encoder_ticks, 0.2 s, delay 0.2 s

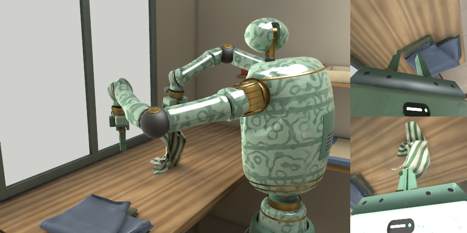R joints 120 6 -116 88 126 -79 113, 521 3 242, 16 0 -99, -25 -97 -4, 2. L joints 81 57 -63 94 126 -127 -56, 518 353 236, 0 0 -100, -69 72 0, 39. Torso joints 282. Base. Camera -359 1367 685, 52 -82 -25, -85 -53 -1
3418,2119,733,3044,3479,1153,3334,2,2970,2692,1331,3121,3479,598,1406,39,282,0,0,2048

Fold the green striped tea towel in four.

3362,2102,705,3090,3434,1205,3382,0,2970,2692,1331,3121,3479,598,1406,39,282,0,0,2048
